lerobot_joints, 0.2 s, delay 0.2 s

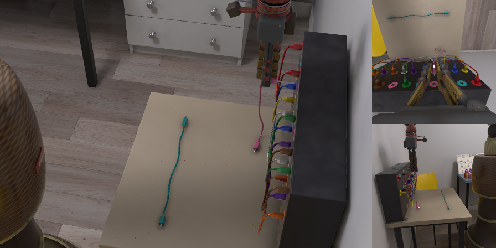R joints -13 32 25 70 -1 52 20, 709 154 1032, 2 -1 -100, 12 99 -1, 12. Torso joints 324. Camera 604 -798 1878, -5 68 -73, 100 7 -1
{"j1.pos": -12.9, "j2.pos": 32.2, "j3.pos": 25.0, "j4.pos": 70.1, "j5.pos": -1.1, "j6.pos": 51.5, "j7.pos": 20.4, "grip.pos": 9, "t1.pos": 323.6}

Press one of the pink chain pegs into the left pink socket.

{"j1.pos": -11.9, "j2.pos": 36.1, "j3.pos": 23.6, "j4.pos": 65.9, "j5.pos": -0.6, "j6.pos": 52.5, "j7.pos": 19.0, "grip.pos": 0, "t1.pos": 323.6}
